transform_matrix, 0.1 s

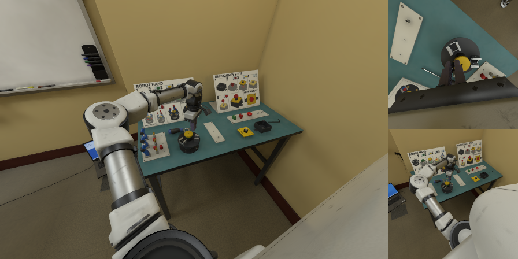R 742 -273 991, -1 1 -100, -63 77 1, 9. Base. Head -26 41. Camera 246 -37 1451, 68 -33 -65, -44 -90 0
matrix: -0.773 -0.634 -0.011 0.742 -0.634 0.773 0.009 -0.273 0.003 0.013 -1.000 0.991; gripper: 0.009
base: 0.000 0.000 0.000
head: -0.451 0.711

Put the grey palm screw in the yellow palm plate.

matrix: -0.490 -0.872 -0.011 0.745 -0.872 0.489 0.013 -0.260 -0.006 0.016 -1.000 0.998; gripper: 0.000
head: -0.448 0.712
